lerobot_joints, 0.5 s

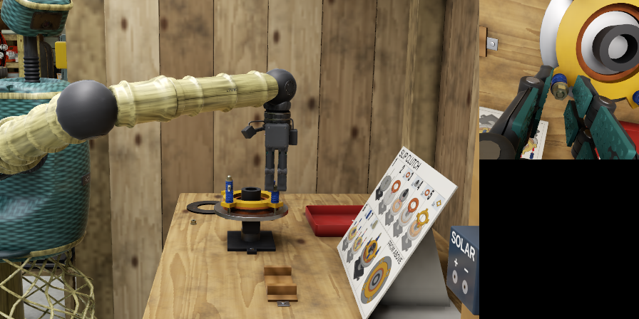R joints 114 45 76 96 -73 -92 -135, 772 -220 175, 0 0 -100, -8 100 0, 25. Torso joints 498. Base. Camera 881 -1688 512, -13 97 -19, 99 14 1
{"j1.pos": 114.2, "j2.pos": 44.6, "j3.pos": 76.3, "j4.pos": 95.8, "j5.pos": -72.6, "j6.pos": -92.0, "j7.pos": -135.1, "grip.pos": 22, "t1.pos": 497.8, "forward.pos": 0.0, "left.pos": 0.0, "turn_left.pos": 0.0}

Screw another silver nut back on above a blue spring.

{"j1.pos": 114.2, "j2.pos": 44.6, "j3.pos": 76.2, "j4.pos": 95.8, "j5.pos": -72.6, "j6.pos": -92.0, "j7.pos": -135.5, "grip.pos": 1, "t1.pos": 497.8, "forward.pos": 0.0, "left.pos": 0.0, "turn_left.pos": 0.0}
